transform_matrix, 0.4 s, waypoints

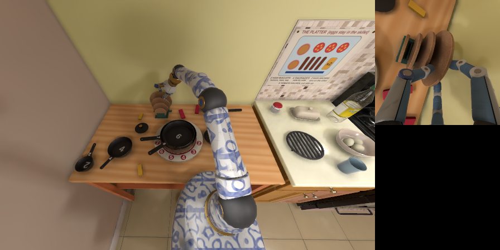R 721 311 157, 32 47 -82, 95 -17 27, 39, tips 0 -16 147, 29 17 146, -29 17 146. Base. Head 0 52. Camera 16 151 707, 62 0 -78, 0 -100 0
matrix: 0.009 0.948 0.318 0.721 0.867 -0.166 0.471 0.311 0.499 0.271 -0.823 0.157; gripper: 0.039; thumb: 0.000 -0.016 0.147; index: 0.029 0.017 0.146; middle: -0.029 0.017 0.146
base: 0.000 0.000 0.000
head: -0.001 0.901

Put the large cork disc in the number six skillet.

matrix: 0.008 0.948 0.317 0.718 0.867 -0.165 0.471 0.312 0.499 0.271 -0.823 0.157; gripper: 0.037; thumb: 0.000 -0.005 0.142
